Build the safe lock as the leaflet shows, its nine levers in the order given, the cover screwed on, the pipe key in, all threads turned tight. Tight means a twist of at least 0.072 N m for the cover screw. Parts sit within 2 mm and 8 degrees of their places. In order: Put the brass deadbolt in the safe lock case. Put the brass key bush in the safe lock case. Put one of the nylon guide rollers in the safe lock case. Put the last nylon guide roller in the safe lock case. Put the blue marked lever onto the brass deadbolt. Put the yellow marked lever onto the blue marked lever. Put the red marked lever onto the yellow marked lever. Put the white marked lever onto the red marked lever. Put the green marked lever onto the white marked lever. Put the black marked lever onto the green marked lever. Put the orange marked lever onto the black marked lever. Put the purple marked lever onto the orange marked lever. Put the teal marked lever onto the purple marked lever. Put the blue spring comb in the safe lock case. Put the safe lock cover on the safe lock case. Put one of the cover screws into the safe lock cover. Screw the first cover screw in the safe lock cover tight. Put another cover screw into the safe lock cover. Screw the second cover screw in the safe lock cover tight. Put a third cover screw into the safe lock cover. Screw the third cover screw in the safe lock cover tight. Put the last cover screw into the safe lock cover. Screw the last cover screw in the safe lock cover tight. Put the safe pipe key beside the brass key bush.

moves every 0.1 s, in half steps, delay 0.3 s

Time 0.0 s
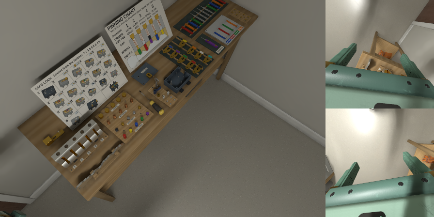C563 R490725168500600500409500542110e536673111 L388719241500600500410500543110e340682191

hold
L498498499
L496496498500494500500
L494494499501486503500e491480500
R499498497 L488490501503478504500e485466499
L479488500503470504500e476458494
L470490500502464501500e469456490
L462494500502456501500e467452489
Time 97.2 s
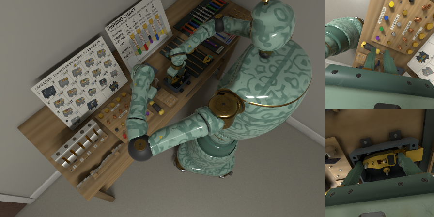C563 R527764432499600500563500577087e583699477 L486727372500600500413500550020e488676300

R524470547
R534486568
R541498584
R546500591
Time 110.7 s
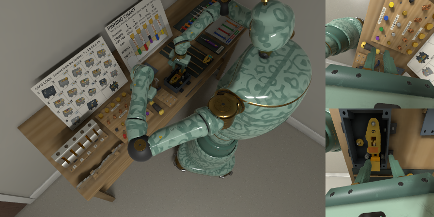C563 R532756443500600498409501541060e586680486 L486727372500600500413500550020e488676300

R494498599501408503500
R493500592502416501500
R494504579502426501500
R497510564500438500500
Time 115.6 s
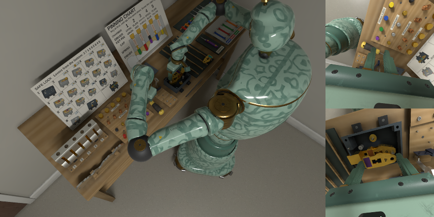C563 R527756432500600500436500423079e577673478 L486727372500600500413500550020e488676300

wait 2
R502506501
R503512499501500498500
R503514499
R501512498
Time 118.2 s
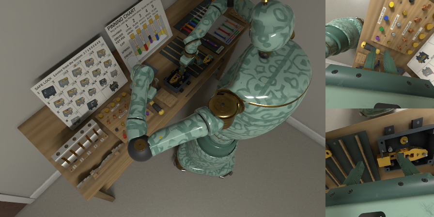C563 R547756446500600499436499424083e592671491 L486727372500600500413500550020e488676300

R580500562503502499500
R576500557
R568502551
R559508543500500500500e579506509
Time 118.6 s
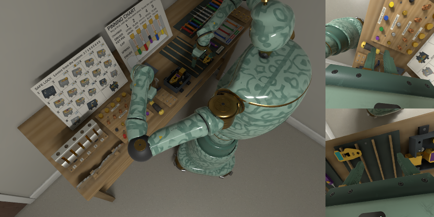C563 R565756460499600499435499424083e612668501 L486727372500600500413500550020e488676300

R546516536e571526504
R531526523e546532502
R516524513e516520500
hold
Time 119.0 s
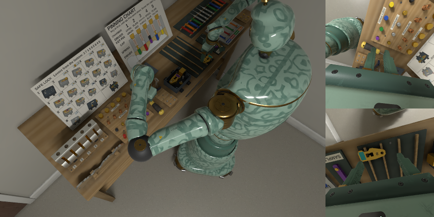C563 R578757470499600499435499424083e631667505 L486727372500600500413500550020e488676300

hold
hold
hold
R502510501500500500505
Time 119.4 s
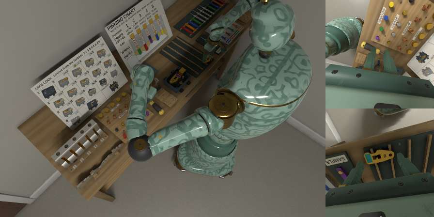C563 R581761473499600500435499424083e637672505 L486727372500600500413500550020e488676300

R501522498
R501524498
R500518500
R500512500
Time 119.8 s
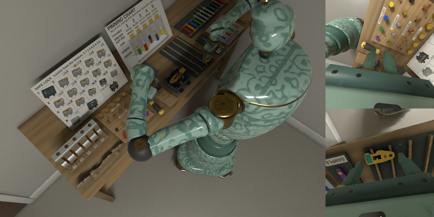C563 R581763473499600500435499424088e636672505 L486727372500600500413500550020e488676300

R500508500
hold
hold
hold
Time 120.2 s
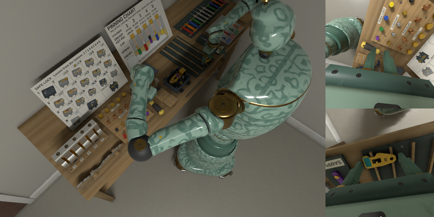C563 R581766473499600500435499424088e635674505 L486727372500600500413500550020e488676300

R502498501500500500482
hold
R501500498
hold
R501490498
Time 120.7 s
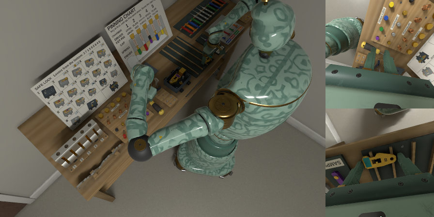C563 R581767473499600500435499424079e635675505 L486727372500600500413500550020e488676300

R500474500
R490460493
R476450480
R458454468
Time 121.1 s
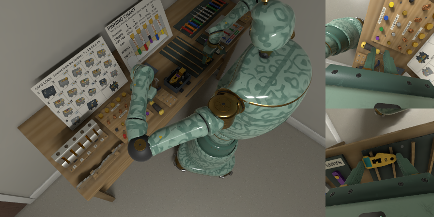C563 R581765473499600500435499424079e635674505 L486727372500600500413500550020e488676300

R437468452
R423482440
R419492436500498500500
R417498435
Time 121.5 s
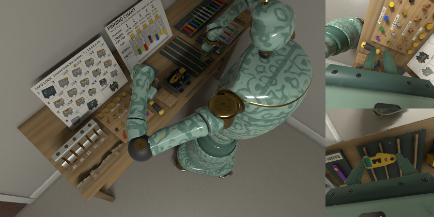C563 R574756468499600500435499424079e631670505 L486727372500600500413500550020e488676300

R415500434
R415500434
R415500434
R418498437499498502500
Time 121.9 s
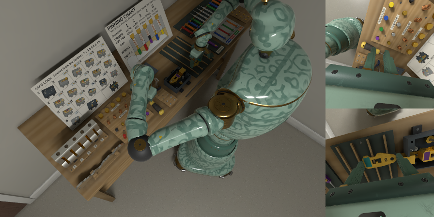C563 R557755454500600500436500424079e609671500 L486727372500600500413500550020e488676300

R422498442
R432500449
R444502456
R456506467
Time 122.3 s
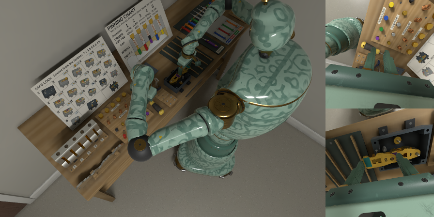C563 R539755441500600500436500423079e589673490 L486727372500600500413500550020e488676300

R468514478
R483514489
R495508497
hold
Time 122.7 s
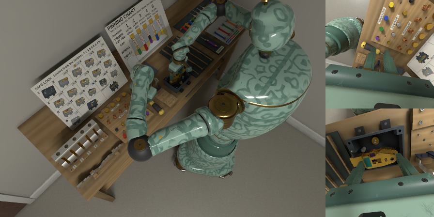C563 R528756432500600500436500423079e578675480 L486727372500600500413500550020e488676300

hold
hold
R500504500
R500508500503500499500
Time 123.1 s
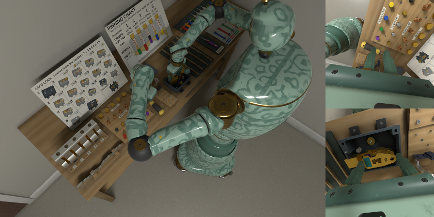C563 R527757431500600499436499423079e576677478 L486727372500600500413500550020e488676300

R503510499
R503510499
R500514500
R500516500
R500510500
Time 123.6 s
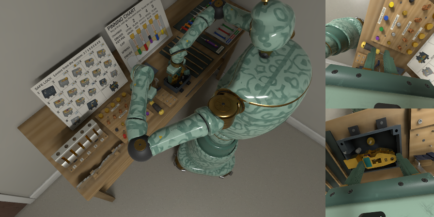C563 R527759431500600501436501423079e576678477 L486727372500600500413500550020e488676300

hold
hold
R502500501500500500510 L507498517500502500500
R502498501500500500504 L513496534500504500500
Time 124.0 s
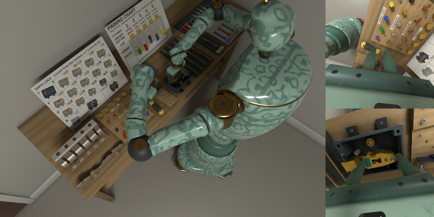C563 R527762431500600500436500423079e576680477 L486727372500600500413500550020e488676300

R500482500 L521500554500506500500
R499462497 L525506568500506500500
R505440503500502500500 L529516581500508500500
R510424510500504500500 L533526591500508500500
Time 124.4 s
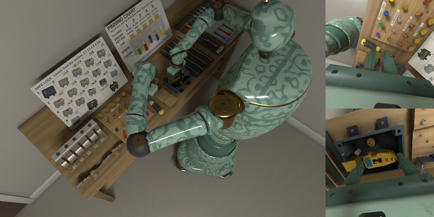C563 R527762431500600500436500423083e576680477 L488727377500600499414500552020e486676304

R522412523498506499500 L536542590500510500500
R534410534 L531556581503510499500
R549416547500504500500 L525570563503508499500
R562426558501506498500 L518578546502508501500
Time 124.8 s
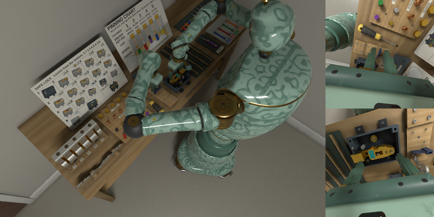C563 R528748432500600500435500424083e577672479 L494731395500600499417501556020e482679322

R569442569501506498500 L512574529502508501500
R574456574501506498500 L505564516502506501500
R579468577 L502552505502504501500
R581476578499504497500e607490542 L502540501502504501500
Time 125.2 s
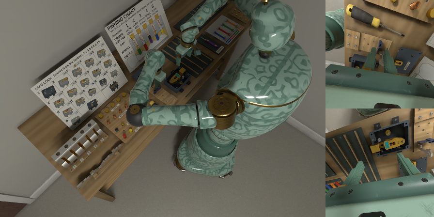C563 R539731443499600500432500427083e589660489 L499747407500600499421501562020e483688336

R581484581498506499500e616502538 L500522500
R581490581501506498500 L500506500
R581496581501506498500
R580500580501506498500
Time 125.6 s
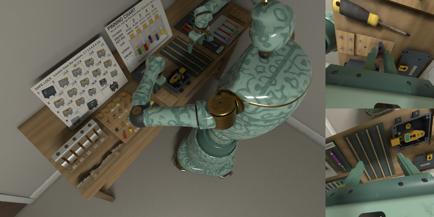C563 R555725460499600500429499429083e611655499 L499757409500600499423501564020e485695338

R578500579
R575502572501504498500
R562510558501504498500
R546518545501504498500
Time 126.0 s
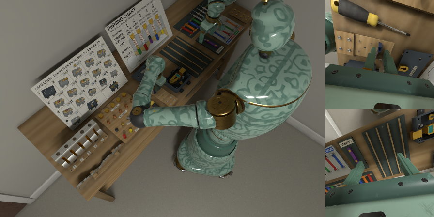C563 R572724477499600500426499432083e636656503 L499757409500600500423500564020e485696338

R524516527
R509506509
hold
hold
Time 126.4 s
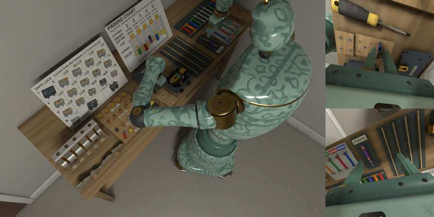C563 R583726489499600500425499434083e653660502 L499757409500600500423500564020e485696338

L500508500
L500518500
L501522498
L501518498
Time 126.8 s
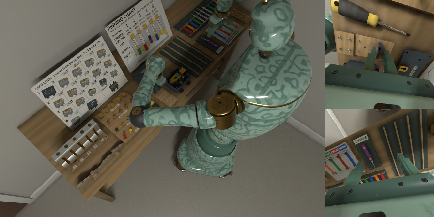C563 R584726489500600500425500434083e654661502 L499757409500600500423500564020e485696338

L500510500
L500506500
hold
hold
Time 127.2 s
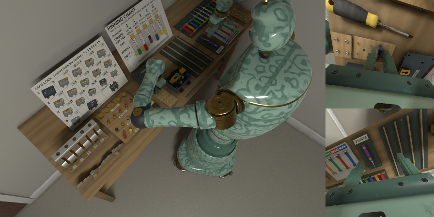C563 R584726489500600500425500434083e654661502 L499761409500600499423500564020e486698338

hold
L500498500500502500487
hold
hold
hold
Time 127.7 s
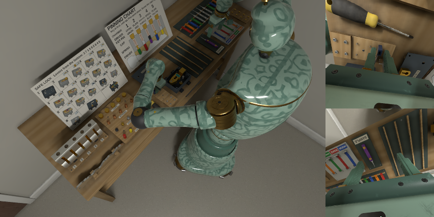C563 R584726489500600500425500434083e654661502 L499762409500600500423500564020e486699338

L503500499500500500497
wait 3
L500482500
L500462500
L500444500
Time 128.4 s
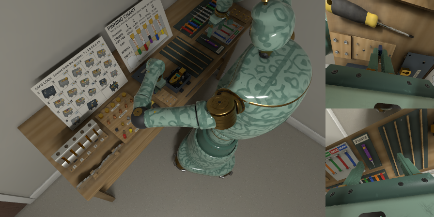C563 R584726489500600500425500434083e654661502 L499762409500600499424500565010e486699338

L502432501
L510420507
L519416519
L541434543
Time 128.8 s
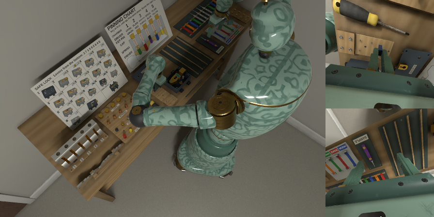C563 R584726489500600500425500434083e654661502 L499753409500600500424500565010e485695338

L559458564e509478580
L570480577
L570496577501500498500
L558520561
